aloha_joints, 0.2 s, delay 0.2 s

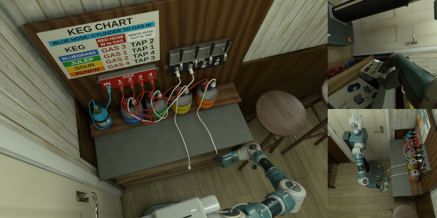R joints 24 63 -65 67 -35 68 4, 388 -300 746, 45 49 -75, -60 79 16, 8, tips 15 34 124, 24 58 126, 6 56 125, -10 41 57, -22 41 52. Torso joints 760. Base. Camera 129 40 2057, 42 -5 -91, -11 -99 0
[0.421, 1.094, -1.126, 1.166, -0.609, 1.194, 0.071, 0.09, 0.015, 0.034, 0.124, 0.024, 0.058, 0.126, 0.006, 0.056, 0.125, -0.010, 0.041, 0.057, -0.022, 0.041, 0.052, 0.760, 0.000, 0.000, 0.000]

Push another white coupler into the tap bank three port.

[0.433, 1.325, -1.071, 1.501, -0.616, 1.124, 0.098, 0.00, 0.018, 0.051, 0.118, 0.022, 0.047, 0.122, 0.006, 0.049, 0.122, -0.010, 0.042, 0.057, -0.022, 0.042, 0.051, 0.760, 0.000, 0.000, 0.000]
